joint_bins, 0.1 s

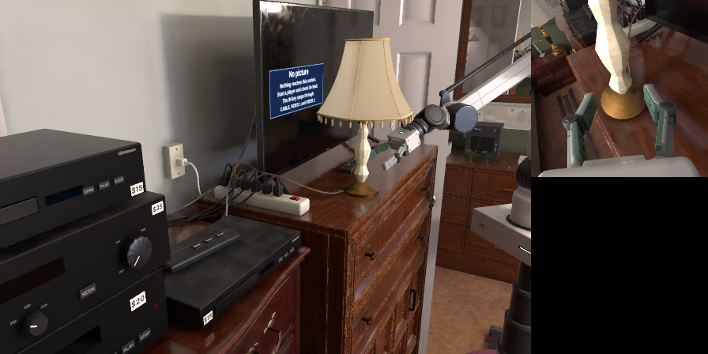R joints 0 3 120 33 31 -38, 723 67 1325, 86 28 -43, 31 -95 0, 70. Torso joints 419. Base. Camera 1332 1247 1693, -21 -93 -30, -97 23 -2

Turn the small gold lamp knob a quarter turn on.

128 128 128 128 128 128 141 128 128 128 128
